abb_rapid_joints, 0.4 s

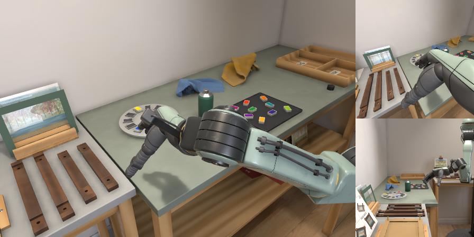R joints -53 9 114 -54 -91 104, 550 306 164, 63 32 -71, 55 -83 12, 115, tips 19 -13 148, 27 125 149, 5 126 150, -16 126 145. Torso joints 622. Base. Camera 162 601 530, 57 -63 -53, -76 -65 -5
MoveAbsJ [-52.8,9.3,114.2,-54.4,-90.7,104.2], vmax, fine, tool0;
g_MoveTo 115.2;
Set_thumb [19.4,-12.8,147.6];
Set_index [27.3,125.1,149.1];
Set_middle [5.1,125.7,149.9];
Set_ring [-16.3,126.1,145.5];
Set_torso [622.1];
Set_base [0.0,0.0,0.0];

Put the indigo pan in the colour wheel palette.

MoveAbsJ [-52.8,9.3,114.1,-54.4,-90.7,104.3], vmax, fine, tool0;
g_MoveTo 94.4;
Set_index [21.1,125.1,148.6];
Set_middle [6.1,67.2,123.9];
Set_ring [-15.7,74.6,130.5];
